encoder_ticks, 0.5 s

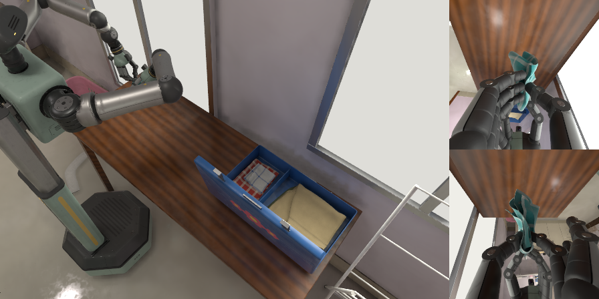R joints 98 40 -108 103 -43 24 -28, 515 -35 299, -10 61 -79, -99 -15 1, 0, tips 0 -7 146, 23 77 145, 0 11 148, -23 77 145. L joints 106 32 -108 111 -55 10 -1, 505 27 313, 5 -35 -93, 99 14 0, 0, tips 0 11 145, 23 -6 146, 0 -7 146, -23 -6 145. Torso joints 853. Base. Camera -194 -1165 1452, 46 39 -80, 64 -76 0
3163,2504,817,3221,1555,2320,1729,0,0,-7,146,23,77,145,0,11,148,-23,77,145,3253,2408,821,3306,1417,2160,2042,0,0,11,145,23,-6,146,0,-7,146,-23,-6,145,853,0,0,2048

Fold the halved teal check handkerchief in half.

3134,2500,817,3256,1573,2271,1744,0,0,4,141,23,77,146,0,-5,141,-23,77,145,3234,2441,810,3354,1428,2122,2042,0,0,8,144,23,-6,146,0,-3,145,-23,-7,146,853,0,0,2048
